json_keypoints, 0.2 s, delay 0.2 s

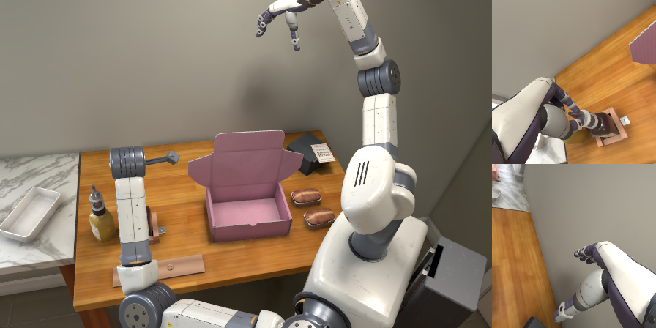R 495 -381 1355, 0 0 -100, 100 0 0, 96, tips 15 -12 123, 21 106 124, 4 106 125, -13 107 122, -28 104 102. L 636 66 1057, 0 0 -100, -77 64 0, 1, tips 15 -34 124, 16 -57 125, 6 -44 72, -10 -40 64, -22 -39 58. Base. Camera 60 585 1900, 32 -64 -70, -85 -52 9
{"right": {"points": [495.0, -381.1, 1474.6, 436.9, -381.1, 1354.6, 552.9, -381.0, 1354.6], "thumb": [14.9, -12.0, 123.1], "index": [21.1, 105.6, 124.2], "middle": [3.9, 106.3, 125.3], "ring": [-12.6, 106.7, 121.6], "little": [-28.1, 104.4, 102.2]}, "left": {"points": [637.0, 65.5, 1176.9, 628.4, 72.2, 1056.9, 644.5, 58.8, 1056.9], "thumb": [15.4, -34.5, 124.0], "index": [16.3, -56.8, 125.2], "middle": [6.5, -44.0, 71.9], "ring": [-9.8, -40.3, 63.6], "little": [-21.5, -39.1, 57.6]}, "base": [0.0, 0.0, 0.000]}

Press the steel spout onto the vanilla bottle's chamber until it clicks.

{"right": {"points": [495.0, -381.1, 1474.5, 437.0, -381.0, 1354.6, 553.0, -381.0, 1354.5]}, "left": {"points": [636.4, 66.1, 1162.4, 628.0, 72.6, 1042.4, 643.4, 59.8, 1042.3], "thumb": [16.1, -41.4, 122.3], "index": [17.0, -50.9, 123.5], "middle": [6.5, -44.0, 68.9], "ring": [-9.8, -41.3, 61.6], "little": [-20.5, -40.1, 55.6]}, "base": [0.1, 0.0, 0.000]}
